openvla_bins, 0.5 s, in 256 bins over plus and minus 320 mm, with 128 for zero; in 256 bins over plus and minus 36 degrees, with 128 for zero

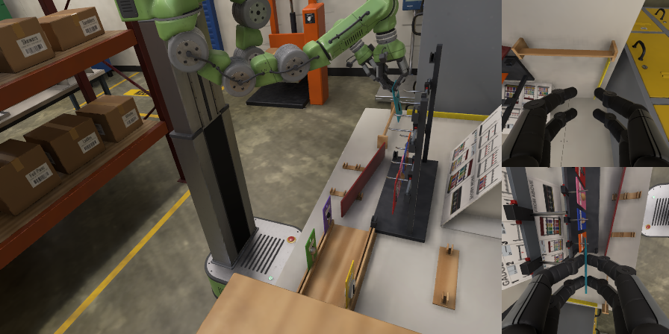R 473 -268 1163, 34 82 45, -82 3 57, 0, tips 19 -5 145, 18 7 146, -18 6 145, -18 -6 145. L 565 -400 1526, 69 71 13, 45 -57 68, 24, tips 19 20 147, 18 -20 147, -18 -20 147, -18 20 147. Base. Camera 863, -17 -81 -56

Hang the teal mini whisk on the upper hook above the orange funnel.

129 128 128 128 128 128 0 128 128 128 128 128 128 128 128 128 128 128 128 128 128 128 128 128 128 50 128 128 128 128 128 128 128 128 128 128 128 128 128 128 128
